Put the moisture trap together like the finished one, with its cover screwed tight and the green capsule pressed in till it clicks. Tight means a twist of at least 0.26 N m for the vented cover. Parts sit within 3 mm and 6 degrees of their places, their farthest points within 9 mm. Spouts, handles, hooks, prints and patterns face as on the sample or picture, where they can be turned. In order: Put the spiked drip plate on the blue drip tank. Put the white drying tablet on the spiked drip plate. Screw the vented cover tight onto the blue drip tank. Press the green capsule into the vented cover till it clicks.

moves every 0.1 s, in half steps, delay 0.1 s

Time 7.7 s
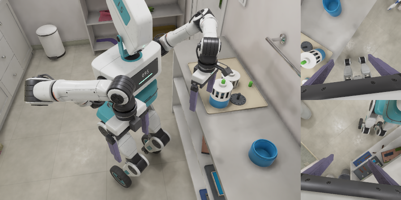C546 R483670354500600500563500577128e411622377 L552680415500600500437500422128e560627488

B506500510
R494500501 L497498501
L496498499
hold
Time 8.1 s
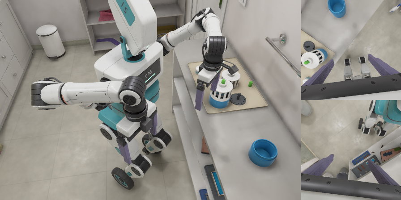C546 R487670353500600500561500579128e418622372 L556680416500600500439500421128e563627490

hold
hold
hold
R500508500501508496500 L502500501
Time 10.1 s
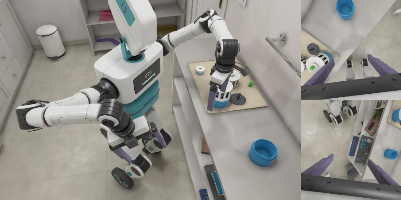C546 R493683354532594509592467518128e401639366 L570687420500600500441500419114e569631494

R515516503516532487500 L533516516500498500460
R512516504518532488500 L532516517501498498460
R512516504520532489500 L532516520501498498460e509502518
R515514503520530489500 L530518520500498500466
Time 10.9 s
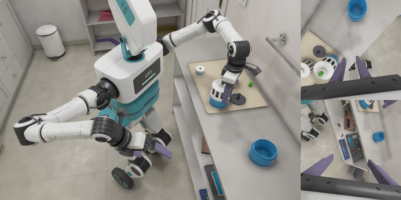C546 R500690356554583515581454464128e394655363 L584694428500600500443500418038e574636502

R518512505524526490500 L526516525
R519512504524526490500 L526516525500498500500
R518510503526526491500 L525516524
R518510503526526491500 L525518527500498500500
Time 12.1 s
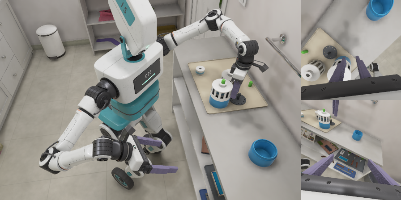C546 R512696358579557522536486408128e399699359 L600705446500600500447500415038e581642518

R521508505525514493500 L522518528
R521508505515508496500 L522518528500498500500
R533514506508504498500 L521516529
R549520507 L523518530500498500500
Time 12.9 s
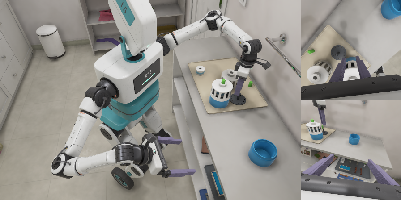C546 R533705362583550523527500404128e409705356 L609713458500600499449499414038e582648528

R601542519 L521518529
R601540519 L521518529500498500500e500508517
R600540518 L521520526e499504516
R601542516 L521520526500498500500
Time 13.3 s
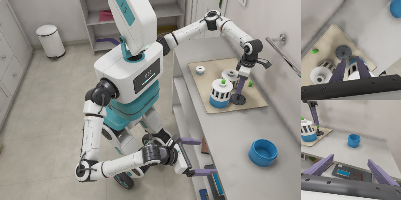C546 R555714366583550524527500404128e430714355 L614717465500600500450500413038e583651533

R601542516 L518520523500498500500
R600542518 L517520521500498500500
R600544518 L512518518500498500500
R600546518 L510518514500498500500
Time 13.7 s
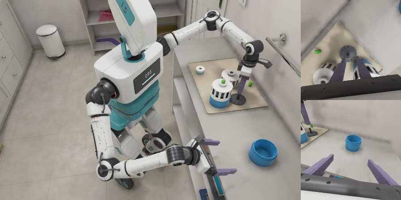C546 R577723370583550524527500404128e450719358 L618722470500600500451500413038e583653536

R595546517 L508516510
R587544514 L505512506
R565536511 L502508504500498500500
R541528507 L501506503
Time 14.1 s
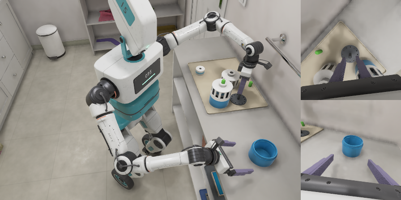C546 R597733374583550524527500404128e468720365 L619725472500600500452500412038e583654538

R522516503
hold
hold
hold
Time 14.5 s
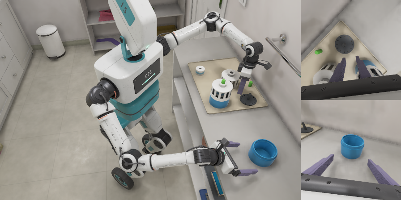C546 R601735375583550523527500404128e472720368 L619725472500600500453500412038e583655538

hold
L511500498501494496500
L525498495500486490500
L535498495496478485500
L539498496494472481500
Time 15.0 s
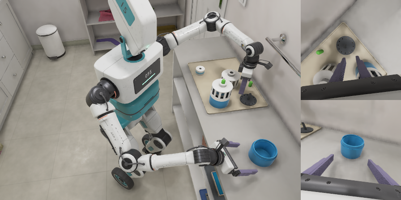C546 R601735375583550523527500404128e472720368 L622725472503600500457501410038e583654537

L541498497495470479500
L542498495492472480500
L538500495493478483500
L528500498495484489500
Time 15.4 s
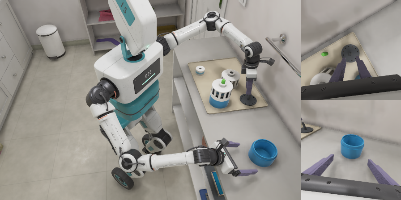C546 R601735375583550523527500404128e472720368 L631725471518598497478501403038e583654538

L516500499497490493500
hold
hold
hold
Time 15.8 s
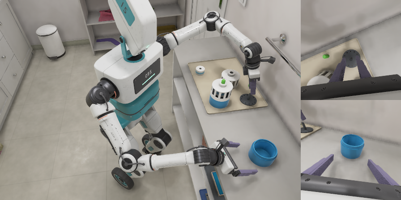C546 R601735375583550523527500404128e472720368 L635725470524597497486500401038e583654538

R509506504 L500504500
R522512508 L500510500
R538518512 L500520500
R550520515 L500528500
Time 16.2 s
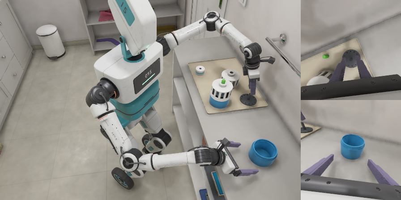C546 R603737375583550523527500404128e474720369 L635726470524597497486500401038e583655539

R555514516 L500536500e502504497
R553504515 L500540500
R550500513 L500536500
R548500511 L499532502
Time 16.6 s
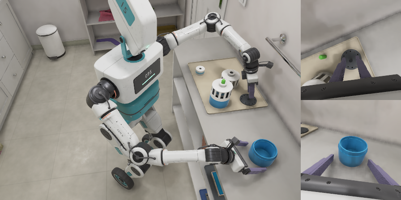C546 R614740379583550523527500404128e485717375 L635733470524597497486500401038e583656538

R538500509 L500520500
R524498507501502498470 L500510500500500500471
R512500504 L500504500
R507500500 L500504500
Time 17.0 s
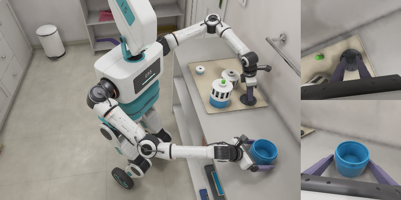C546 R622740381583550523527500404128e493712380 L635738470524597497486500401038e584658538

L500502500
R502500501
hold
hold
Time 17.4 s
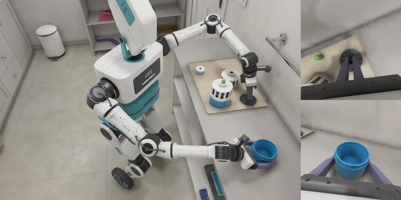C546 R623740381584550523526501404107e493712381 L635738470524597497486500401013e584658538

hold
hold
R497490508 L491494499
R495482521 L481484496
R487480547 L465466491
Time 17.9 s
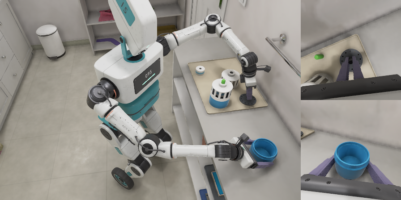C546 R623739383584550523526500403107e493712380 L633738470524597497486500401013e584658538

R479486573e477532501 L452450481
R473492591e479540510 L452438467
R472496600500498500500 L459432454
R471500602 L466436440
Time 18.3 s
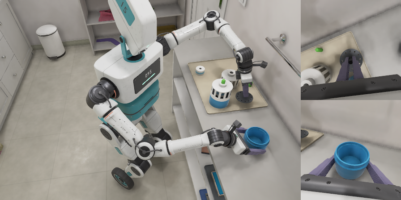C546 R618736399584550522526500403107e489718381 L624726465525597497486500401013e582653538

R471500602 L471446426
R475504592 L470462416e497468423
R479508576 L469478411e495474419
R486516549 L468490410e495486419
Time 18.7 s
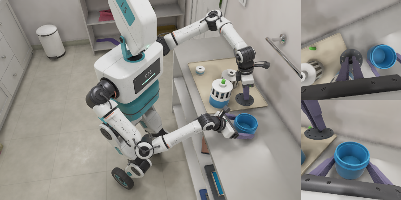C546 R612737420584550523526500404107e487725385 L617715448524597497486501401013e582646525

R493518527 L468498410e494494418
R498512510 L472506415e490500423
R499504502 L475512427e491504433
L483516451
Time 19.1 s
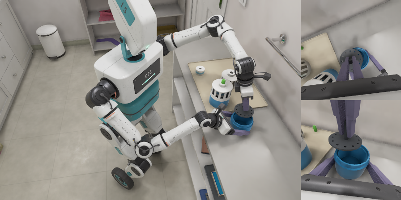C546 R611740425584550523527500404107e486728389 L611716429524597497486501401013e581644506

L490518476
L498512492
hold
L500500500
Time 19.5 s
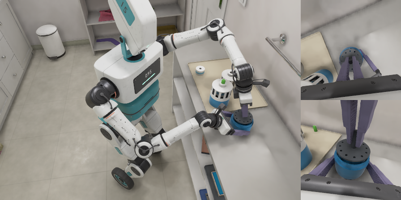C546 R611740425584550523527500404107e486728388 L609719424524597497486500401013e580646500

hold
hold
R500502500 L502510501
L503522502
L502526501
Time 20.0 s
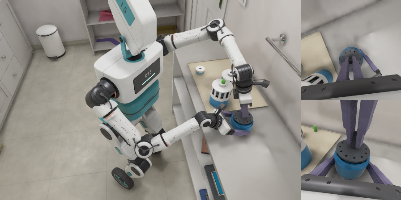C546 R611740425584550523527500404107e486728388 L609721424524597497486500401013e580647500

L500522500
L500514500
hold
hold
L502504501500500500529
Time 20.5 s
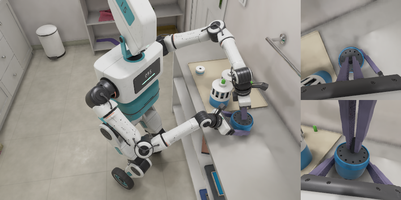C546 R611740425584550523527501404107e486728388 L609723424524597496485500401013e581648500

hold
hold
hold
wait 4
L500500500
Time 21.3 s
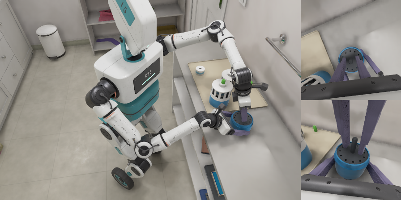C546 R611740425584550523527500404107e486728388 L609724424524597497485500401042e581648500

hold
L500492500500498500500
L500480500499492502500
L501460503497484501500
L500434510496478502500
